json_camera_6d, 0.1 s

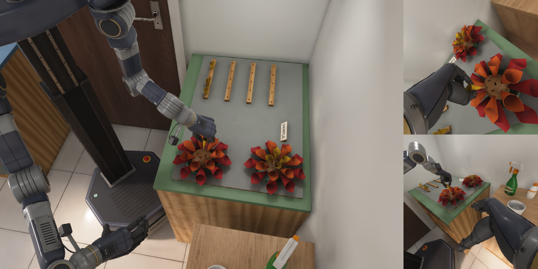R -234 270 909, -1 -17 99, 98 -21 -3, 96, tips 15 -12 123, 21 106 124, 4 106 125, -13 107 122, -28 104 102. L 11 22 1131, 1 39 92, -98 -16 8, 4, tips 16 -35 123, 15 -62 125, 7 -45 63, -10 -42 56, -22 -42 51. Base. Camera 1066, -5 -56 -83
{"right": {"position": [-0.234, 0.270, 0.909], "rotation": [-0.211, -0.963, -0.167, 0.977, -0.209, -0.028], "gripper": 0.096, "thumb": [0.015, -0.012, 0.123], "index": [0.021, 0.106, 0.124], "middle": [0.004, 0.106, 0.125], "ring": [-0.013, 0.107, 0.122], "little": [-0.028, 0.104, 0.102]}, "left": {"position": [0.011, 0.022, 1.131], "rotation": [-0.181, 0.907, -0.381, -0.983, -0.164, 0.077], "gripper": 0.004, "thumb": [0.016, -0.035, 0.123], "index": [0.015, -0.062, 0.125], "middle": [0.007, -0.045, 0.063], "ring": [-0.010, -0.042, 0.056], "little": [-0.022, -0.042, 0.051]}, "base": [0.000, 0.000, 0.000]}

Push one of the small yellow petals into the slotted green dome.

{"right": {"position": [-0.234, 0.270, 0.909], "rotation": [-0.212, -0.963, -0.168, 0.977, -0.210, -0.029], "gripper": 0.096, "thumb": [0.015, -0.012, 0.123], "index": [0.021, 0.106, 0.124], "middle": [0.004, 0.106, 0.125], "ring": [-0.013, 0.107, 0.122], "little": [-0.028, 0.104, 0.102]}, "left": {"position": [0.011, 0.022, 1.132], "rotation": [-0.175, 0.909, -0.377, -0.984, -0.158, 0.078], "gripper": 0.000, "thumb": [0.016, -0.041, 0.122], "index": [0.017, -0.055, 0.123], "middle": [0.007, -0.045, 0.063], "ring": [-0.010, -0.042, 0.056], "little": [-0.022, -0.042, 0.050]}, "base": [0.000, 0.000, 0.000]}
